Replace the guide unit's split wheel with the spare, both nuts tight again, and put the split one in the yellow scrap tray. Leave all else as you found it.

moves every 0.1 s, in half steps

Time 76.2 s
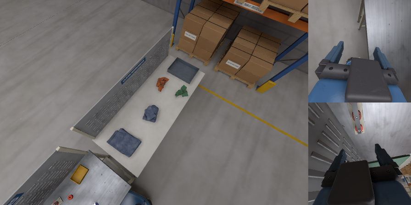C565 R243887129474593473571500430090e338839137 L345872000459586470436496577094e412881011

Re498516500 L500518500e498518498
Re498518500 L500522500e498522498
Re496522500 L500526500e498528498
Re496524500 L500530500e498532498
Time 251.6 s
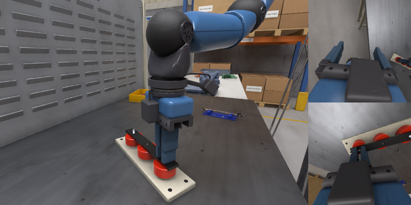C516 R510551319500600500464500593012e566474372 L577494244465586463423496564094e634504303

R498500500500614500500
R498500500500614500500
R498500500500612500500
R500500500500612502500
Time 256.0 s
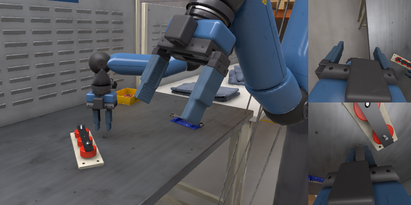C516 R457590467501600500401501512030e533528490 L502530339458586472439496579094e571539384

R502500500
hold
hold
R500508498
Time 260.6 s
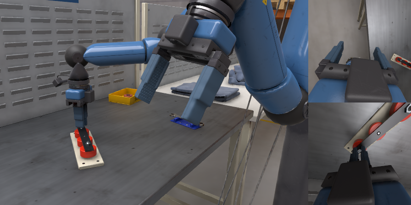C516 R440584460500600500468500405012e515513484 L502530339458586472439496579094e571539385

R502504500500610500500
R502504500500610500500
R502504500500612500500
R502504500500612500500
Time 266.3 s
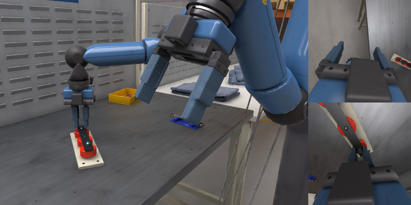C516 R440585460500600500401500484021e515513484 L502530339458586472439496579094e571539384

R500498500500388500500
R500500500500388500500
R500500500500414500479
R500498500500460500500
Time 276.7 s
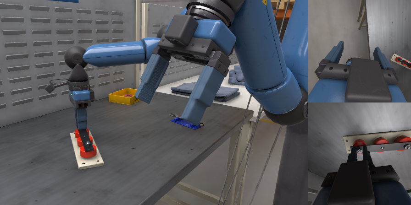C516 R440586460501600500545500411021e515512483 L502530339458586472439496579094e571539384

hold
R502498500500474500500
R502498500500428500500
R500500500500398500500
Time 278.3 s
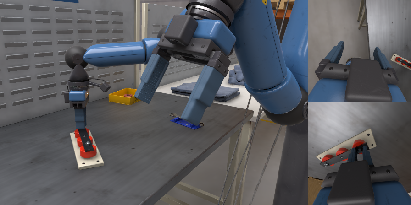C516 R440586460500600500480500598021e515512484 L502530339458586472439496579094e571539384

R502498500500388500500
R500500500500388500500
R500500500500386500500
R500500500500386500500
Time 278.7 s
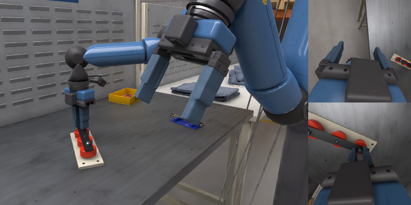C516 R440585460500600500412500547021e515512484 L502530339458586472439496579094e571539384

R500500500500388500500
R500498500500386500500
R500498500500388500500
R500500500500388500500
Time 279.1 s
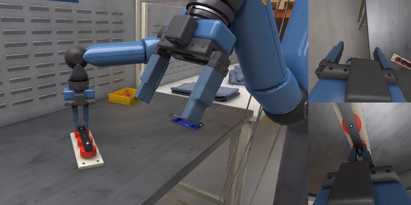C516 R440585460501600500407501463021e515512483 L502530339458586472439496579094e571539384

R502500500500386500500
R500498500500412500479
R500500500500460500500
hold
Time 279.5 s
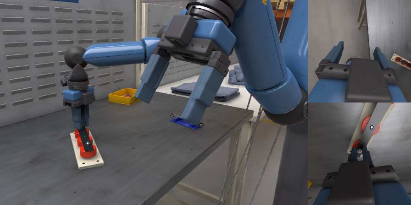C516 R440585460501600500445501416015e515512483 L502530339458586472439496579094e571539384

hold
hold
hold
R500500500500526500500
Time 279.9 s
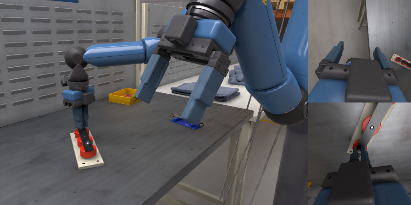C516 R440586460501600500443501418012e515512483 L502530339458586472439496579094e571539384

R500500500500572500500
R500500500500602500500
R500500500500612500500
R500500500500614500500
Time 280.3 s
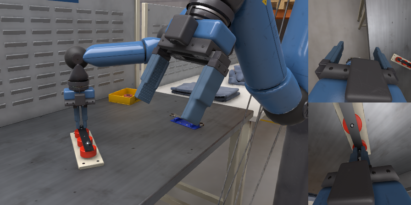C516 R440586460501600500402501481012e515512483 L502530339458586472439496579094e571539384

R500500500500612500500
R500500500502612500500
R500500500502612500500
R500500500500614500500
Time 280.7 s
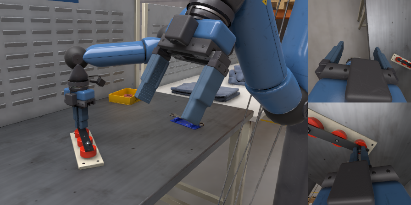C516 R440586460501600500422500563012e515512483 L502530339458586472439496579094e571539384

R500500500500614500500
R500500500500612500500
R500500500500612500500
R500500500500614500500
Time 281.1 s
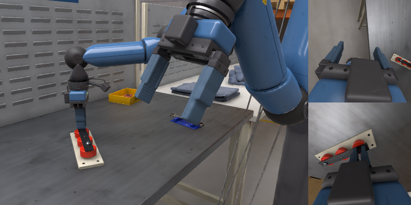C516 R440586460501600500498500600012e515512483 L502530339458586472439496579094e571539384

R500500500500614500500
R500500500500612500500
R500500500500612500500
R500500500500612500500
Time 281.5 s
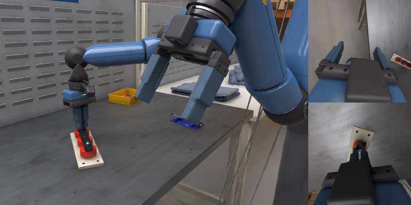C516 R440586460501600500575500566012e515512484 L502530339458586472439496579094e571539384

R500500500502614500500
R500500500502614500500
R500500500500612502500
R500500500500612502500
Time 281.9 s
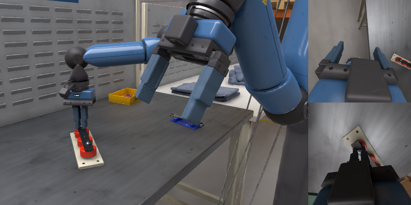C516 R440586460500600500599500485012e515512483 L502530339458586472439496579094e571539384

R500500500500614500500
R500500500500614500500
R500500500500612500500
R500500500500586500500
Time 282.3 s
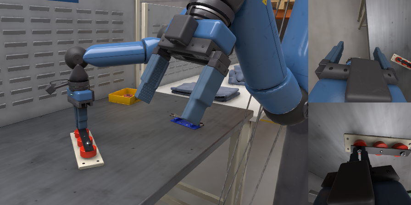C516 R440586460501600500554500416012e515512483 L502530339458586472439496579094e571539384

R500498500500540500500
hold
hold
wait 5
R500496500500502500510
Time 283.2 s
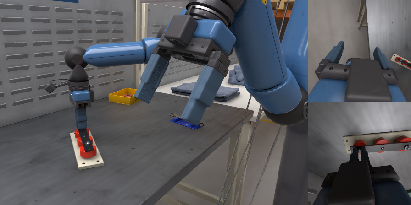C516 R440586460501600500546500411012e515512484 L502530339458586472439496579094e571539384

R500496500500502500509
hold
hold
R502498500
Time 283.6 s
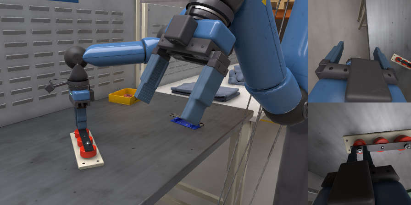C516 R440585460501600500545500411022e515512483 L502530339458586472439496579094e571539384

hold
R502502500500474500500
R500500500500426500500
R500500500500396500500
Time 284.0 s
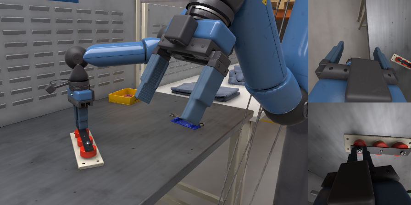C516 R440585460501600500567500426021e515512483 L502530339458586472439496579094e571539384

R500500500500388500500
R502500500500388500500
R502498500500388500500
R500498500500386500500
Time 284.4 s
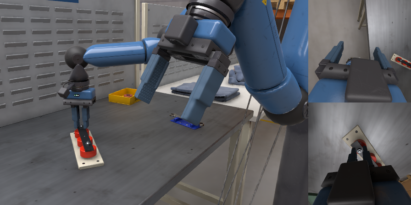C516 R440585460500600500600500503021e515512483 L502530339458586472439496579094e571539384

R500500500498386500500
R500500500500386500500
R500500502500388500500
R500498500500388500500
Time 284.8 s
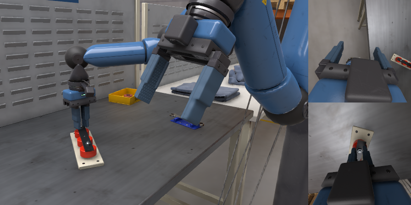C516 R440586460500600500562500579021e515513483 L502530339458586472439496579094e571539384

R500500500500388500500
R502500500500388500500
R502498500500386500500
R500500500500386500500
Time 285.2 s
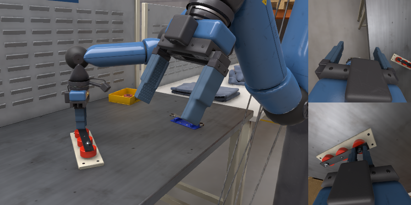C516 R440585460500600500480500598021e515513484 L502530339458586472439496579094e571539384

R500500500500388500500
R500498500500388500500
R500500500500388500500
R500500502500388500500
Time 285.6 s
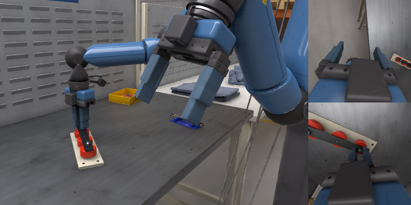C516 R440586460500600500412500548021e515513484 L502530339458586472439496579094e571539384

R500498502500386500500
R500498500500386500500
R500500500500388500500
R502500500500388500500
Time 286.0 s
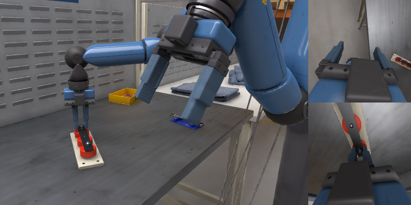C516 R440585460501600500407500463021e515512484 L502530339458586472439496579094e571539384

R502500500500388500500
R500500500500414500479
R500498500500458502500
R500498500
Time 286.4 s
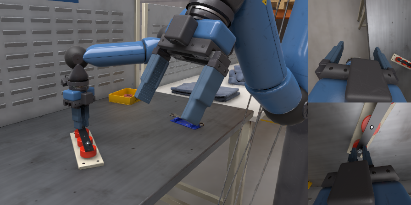C516 R440585460500600500445500416013e515512484 L502530339458586472439496579094e571539384

R500500500500500500500
hold
hold
R500500500500526500500
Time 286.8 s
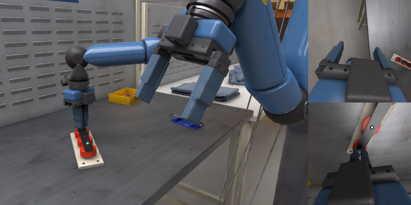C516 R440585460500600500446500416012e515512484 L502530339458586472439496579094e571539384

R500500500500572500500
R500500500500604500500
R500500500500612500500
R500500500500612500500
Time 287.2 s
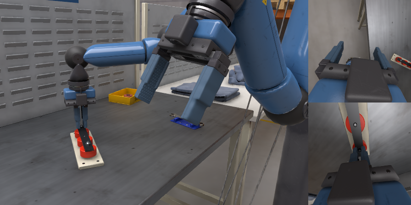C516 R440585460500600500404500471012e515512484 L502530339458586472439496579094e571539384

R500500500500612500500
R502500500500612500500
R500500500500612500500
R500500500500612500500
